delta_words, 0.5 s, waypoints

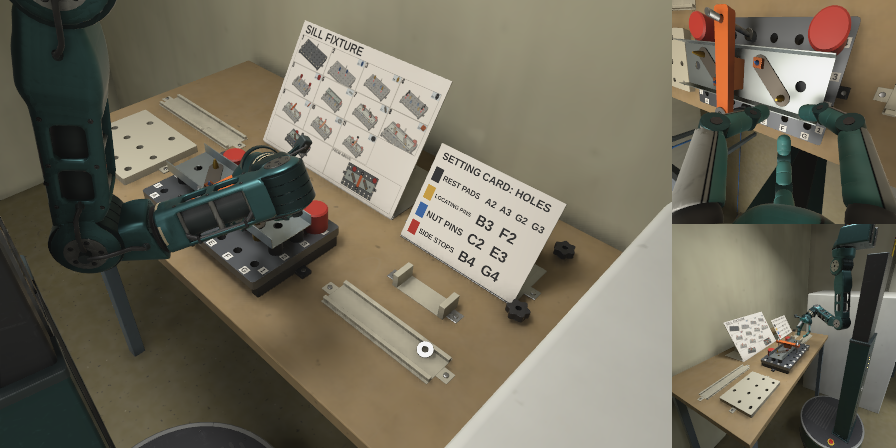R -125 633 765, -17 89 43, 33 46 -82, 41, tips 0 -29 153, 25 14 152, -25 14 152. Base. Camera 776, 1 66 76, 100 -1 0

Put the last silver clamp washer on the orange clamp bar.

R right 130 down 42 near 99 tipaway 5 cw 33 tipright 1 close 1t500500500i500500500m500500500 B500500500
